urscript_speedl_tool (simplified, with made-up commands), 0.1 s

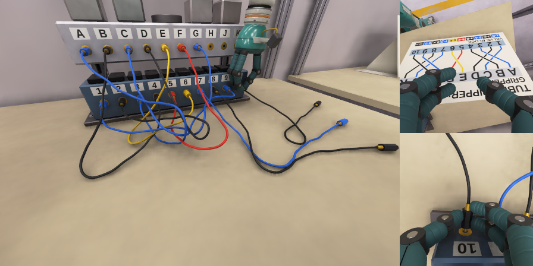R 129 133 436, -6 100 -4, -88 -7 -47, 7, tips 0 -12 145, 12 12 146, -12 12 146. L -480 -164 -97, -1 100 -2, -100 -1 -4, 27, tips 0 22 146, 12 -21 147, -12 -21 147. Base. Head -20 35. Camera 198, 0 58 81, 100 0 0

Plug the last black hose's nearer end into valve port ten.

right: speedl(in_tool([-0.024, -0.003, -0.004, 0.00, 0.00, 0.00]), a=5)
right: rq_move(255)
right: set_thumb([0.000, 0.000, 0.000])
right: set_index([0.000, 0.000, 0.000])
right: set_middle([0.000, 0.000, 0.000])
left: speedl(in_tool([0.000, 0.000, 0.000, 0.00, 0.00, 0.00]), a=5)
left: rq_move(201)
left: set_thumb([0.000, 0.000, 0.000])
left: set_index([0.000, 0.000, 0.000])
left: set_middle([0.000, 0.000, 0.000])
set_base([0.000, 0.000, 0.00])
set_head([0.00, 0.00])
